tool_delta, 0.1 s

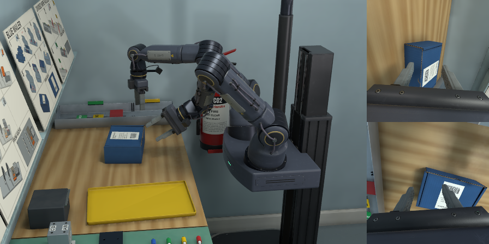R -184 686 1920, 0 100 0, 36 0 -93, 60. L -115 734 1739, -84 54 -2, -54 -84 -1, 60. Base. Camera 1641, 0 37 93, 100 0 0

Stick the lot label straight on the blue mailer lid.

R514466480500500500500 L533516485511500500500 B500500500
